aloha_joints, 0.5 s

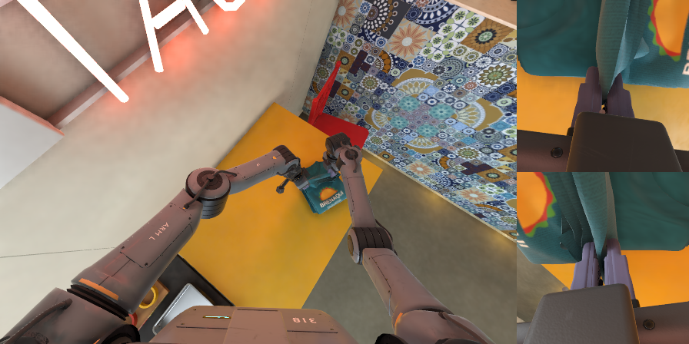R joints 22 10 -6 61 -21 -96 -97, 497 -330 887, -22 -23 -95, 85 43 -31, 10. L joints 58 -16 -108 36 -41 9 84, 435 -200 886, -9 -47 -88, -85 -43 31, 9. Torso joints 621. Base. Camera 212 2 1725, 31 1 -95, 3 -100 0
[1.005, -0.280, -1.878, 0.626, -0.719, 0.154, 1.460, 0.09, 0.386, 0.174, -0.096, 1.067, -0.359, -1.680, -1.693, 0.10, 0.621, 0.000, 0.000, 0.000]

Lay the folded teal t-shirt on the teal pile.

[0.985, -0.326, -1.912, 0.500, -0.705, 0.227, 1.426, 0.06, 0.427, 0.172, -0.133, 0.984, -0.345, -1.633, -1.685, 0.08, 0.621, 0.000, 0.000, 0.000]
